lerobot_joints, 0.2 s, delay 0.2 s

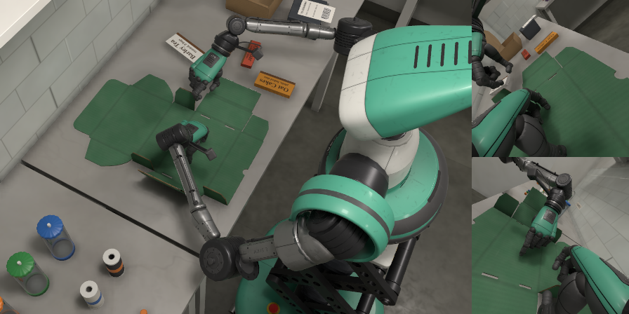R joints 51 45 -49 87 100 -63 -57, 519 -136 83, 5 20 -98, 21 96 20, 25, tips 16 19 106, 16 74 108, 6 44 74, -10 40 66, -22 39 60. L joints 43 21 -45 87 67 -75 -50, 469 3 17, 2 0 -100, -1 100 0, 47, tips 15 -4 125, 15 -90 125, 6 -43 73, -10 -41 64, -22 -40 59. Torso joints 283. Base. Camera 70 706 1321, 19 -48 -85, -89 -46 6
{"right_j1.pos": 50.5, "right_j2.pos": 45.5, "right_j3.pos": -48.6, "right_j4.pos": 86.6, "right_j5.pos": 99.6, "right_j6.pos": -63.4, "right_j7.pos": -57.2, "right_grip.pos": 26, "right_thumb_x.pos": 16.2, "right_thumb_y.pos": 19.3, "right_thumb_z.pos": 106.3, "right_index_x.pos": 16.4, "right_index_y.pos": 74.2, "right_index_z.pos": 107.5, "right_middle_x.pos": 6.1, "right_middle_y.pos": 43.6, "right_middle_z.pos": 74.4, "right_ring_x.pos": -9.6, "right_ring_y.pos": 40.5, "right_ring_z.pos": 66.1, "right_little_x.pos": -21.6, "right_little_y.pos": 39.0, "right_little_z.pos": 60.2, "left_j1.pos": 42.5, "left_j2.pos": 20.9, "left_j3.pos": -45.5, "left_j4.pos": 86.6, "left_j5.pos": 67.3, "left_j6.pos": -75.4, "left_j7.pos": -50.1, "left_grip.pos": 49, "left_thumb_x.pos": 14.6, "left_thumb_y.pos": -4.2, "left_thumb_z.pos": 124.7, "left_index_x.pos": 14.9, "left_index_y.pos": -89.6, "left_index_z.pos": 125.0, "left_middle_x.pos": 6.1, "left_middle_y.pos": -43.4, "left_middle_z.pos": 72.8, "left_ring_x.pos": -9.6, "left_ring_y.pos": -40.5, "left_ring_z.pos": 64.5, "left_little_x.pos": -21.7, "left_little_y.pos": -39.7, "left_little_z.pos": 58.5, "t1.pos": 282.8, "forward.pos": 0.0, "left.pos": 0.0, "turn_left.pos": 0.0}

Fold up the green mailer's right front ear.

{"right_j1.pos": 39.8, "right_j2.pos": 60.2, "right_j3.pos": -46.0, "right_j4.pos": 100.5, "right_j5.pos": 106.7, "right_j6.pos": -61.3, "right_j7.pos": -63.3, "right_grip.pos": 25, "right_thumb_x.pos": 16.6, "right_thumb_y.pos": 19.5, "right_thumb_z.pos": 106.5, "right_index_x.pos": 16.2, "right_index_y.pos": 74.3, "right_index_z.pos": 107.5, "right_middle_x.pos": 6.1, "right_middle_y.pos": 43.4, "right_middle_z.pos": 74.9, "right_ring_x.pos": -9.7, "right_ring_y.pos": 40.7, "right_ring_z.pos": 66.2, "right_little_x.pos": -21.3, "right_little_y.pos": 38.3, "right_little_z.pos": 59.7, "left_j1.pos": 42.4, "left_j2.pos": 20.5, "left_j3.pos": -46.6, "left_j4.pos": 84.9, "left_j5.pos": 65.9, "left_j6.pos": -75.2, "left_j7.pos": -50.2, "left_grip.pos": 52, "left_thumb_x.pos": 14.6, "left_thumb_y.pos": -2.7, "left_thumb_z.pos": 124.7, "left_index_x.pos": 14.9, "left_index_y.pos": -90.8, "left_index_z.pos": 125.7, "left_middle_x.pos": 6.2, "left_middle_y.pos": -43.4, "left_middle_z.pos": 72.9, "left_ring_x.pos": -9.6, "left_ring_y.pos": -40.6, "left_ring_z.pos": 64.1, "left_little_x.pos": -21.5, "left_little_y.pos": -39.7, "left_little_z.pos": 58.6, "t1.pos": 282.6, "forward.pos": 0.0, "left.pos": 0.0, "turn_left.pos": 0.0}
